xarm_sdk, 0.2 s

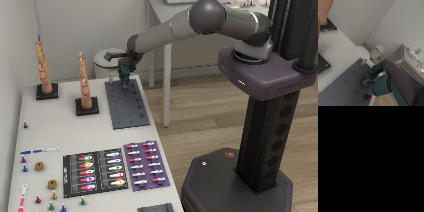R 455 -262 812, -1 0 -100, -6 -100 0, 7, tips 15 35 124, 24 57 125, 6 56 125, -10 41 57, -22 41 52. Base. Camera 922 966 1629, -37 -72 -58, -90 44 1
arm.set_servo_cartesian([455.0, -262.2, 812.4, -180.0, 0.4, -3.2])
arm.set_gripper_position(59)
arm.move_thumb(14.9, 34.9, 124.5)
arm.move_index(24.3, 56.8, 125.1)
arm.move_middle(6.4, 56.2, 125.4)
arm.move_ring(-9.7, 40.8, 57.4)
arm.move_little(-21.5, 40.7, 52.1)
base.move(0.0, 0.0, 0.0)

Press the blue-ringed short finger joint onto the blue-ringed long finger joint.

arm.set_servo_cartesian([454.9, -261.9, 817.6, -180.0, 0.4, -3.2])
arm.set_gripper_position(0)
arm.move_thumb(15.1, 43.6, 121.8)
arm.move_index(23.3, 52.3, 123.3)
arm.move_middle(6.1, 52.1, 123.6)
arm.move_ring(-9.8, 41.3, 56.5)
arm.move_little(-21.2, 40.8, 51.5)
